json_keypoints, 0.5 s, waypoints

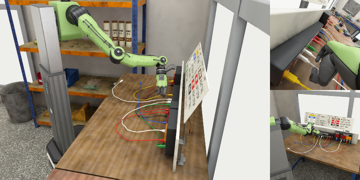R 382 -645 58, 2 -10 -99, -69 -72 5, 9, tips 17 31 106, 17 66 108, 6 43 74, -10 40 66. Base. Camera -479 -1535 697, 52 73 -44, 81 -58 0
{"arm": {"points": [379.1, -633.2, 177.1, 391.8, -634.5, 57.0, 372.2, -655.2, 58.5], "thumb": [17.4, 31.2, 106.5], "index": [17.4, 66.3, 108.4], "middle": [6.4, 43.1, 74.0], "ring": [-9.9, 39.9, 66.2]}, "base": [0.0, 0.0, 0.000]}

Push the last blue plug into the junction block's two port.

{"arm": {"points": [403.5, -533.5, 189.8, 402.7, -526.5, 69.2, 396.3, -552.6, 70.8], "thumb": [17.8, 31.8, 106.7], "index": [17.4, 62.9, 107.5], "middle": [6.4, 43.2, 74.2], "ring": [-9.9, 39.9, 65.7]}, "base": [0.1, 0.0, 0.000]}
